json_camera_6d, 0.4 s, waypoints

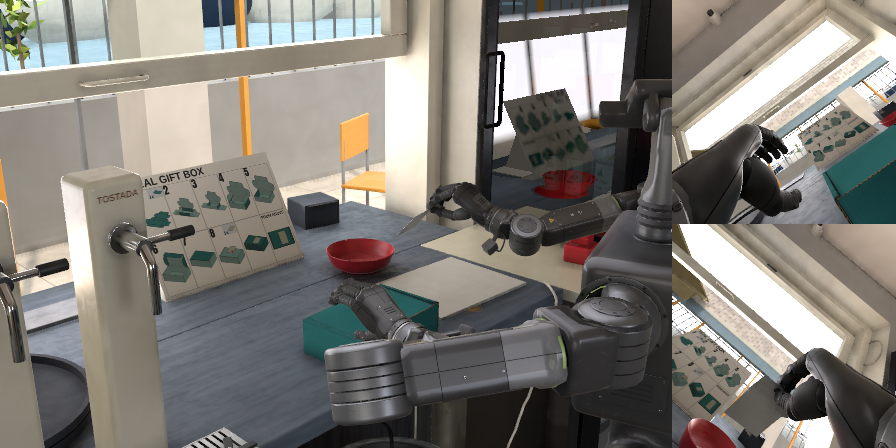R 224 -38 1790, -70 14 70, -36 -92 -17, 0, tips 16 43 123, 22 53 125, 7 52 125, -11 45 119, -27 50 110. L 32 162 1389, -53 27 80, 32 94 -11, 53, tips 15 -13 124, 21 -81 125, 4 -81 125, -12 -81 122, -28 -83 109. Base. Camera 729, -2 -95 -31
{"right": {"position": [0.224, -0.038, 1.790], "rotation": [-0.620, 0.372, -0.690, -0.362, -0.917, -0.169], "gripper": 0.000, "thumb": [0.016, 0.043, 0.123], "index": [0.022, 0.053, 0.125], "middle": [0.007, 0.052, 0.125], "ring": [-0.011, 0.045, 0.119], "little": [-0.027, 0.050, 0.110]}, "left": {"position": [0.032, 0.162, 1.389], "rotation": [0.786, -0.201, 0.584, 0.321, 0.941, -0.108], "gripper": 0.053, "thumb": [0.015, -0.013, 0.124], "index": [0.021, -0.081, 0.125], "middle": [0.004, -0.081, 0.125], "ring": [-0.012, -0.081, 0.122], "little": [-0.028, -0.083, 0.109]}, "base": [0.000, 0.000, 0.000]}

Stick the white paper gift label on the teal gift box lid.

{"right": {"position": [0.223, -0.038, 1.789], "rotation": [-0.621, 0.372, -0.690, -0.363, -0.916, -0.168], "gripper": 0.000, "thumb": [0.018, 0.068, 0.111], "index": [0.019, 0.031, 0.114], "middle": [0.005, 0.039, 0.117], "ring": [-0.012, 0.044, 0.119], "little": [-0.028, 0.050, 0.110]}, "left": {"position": [0.031, 0.162, 1.388], "rotation": [0.786, -0.200, 0.585, 0.321, 0.941, -0.109], "gripper": 0.053, "thumb": [0.015, -0.013, 0.124], "index": [0.021, -0.080, 0.125], "middle": [0.004, -0.081, 0.125], "ring": [-0.012, -0.081, 0.122], "little": [-0.027, -0.083, 0.109]}, "base": [-0.008, 0.026, -0.105]}
